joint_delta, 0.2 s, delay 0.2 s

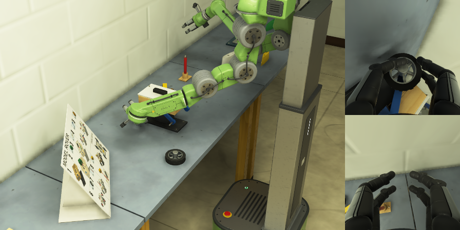R joints 15 -13 61 74 31 -87 108, 647 -322 259, 75 -10 -65, -12 -99 1, 30, tips 19 -23 146, 18 23 146, -18 23 147, -18 -23 146. L joints 42 5 54 18 89 -100 141, 566 344 68, 54 -64 -54, 71 0 71, 20, tips 18 38 146, 18 2 138, -18 -48 147, -18 48 147. Torso joints 753. Base. Camera -599 1951 1293, 43 -73 -53, -86 -51 0

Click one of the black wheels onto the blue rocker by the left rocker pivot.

R499501500499499500500499i500500500m500500499r500500500 L500504497498499500500500i500500500m500486499r500514499 B500500501
